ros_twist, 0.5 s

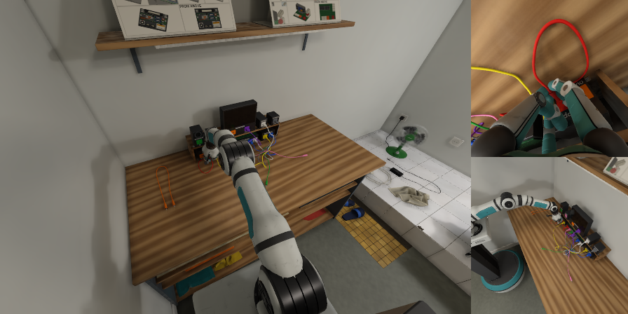R 851 -47 35, 29 0 -96, 96 2 29, 27, tips 0 28 100, 10 -3 148, 12 15 149, -11 14 148, -9 -3 148. Base. Camera 20 153 835, 67 -30 -68, -41 -91 0

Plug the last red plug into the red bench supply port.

twist: {linear: {x: 0.017, y: 0.001, z: -0.001}, angular: {x: 0.00, y: -0.05, z: 0.00}}
gripper: {position: 0.012}
thumb: {thumb_x: 0.000, thumb_y: 0.000, thumb_z: 0.000}
index: {index_x: 0.000, index_y: 0.000, index_z: 0.000}
middle: {middle_x: 0.000, middle_y: 0.000, middle_z: 0.000}
ring: {ring_x: 0.000, ring_y: 0.000, ring_z: 0.000}
little: {little_x: 0.000, little_y: 0.000, little_z: 0.000}
cmd_vel: {linear: {x: 0.000, y: 0.000}, angular: {z: 0.000}}
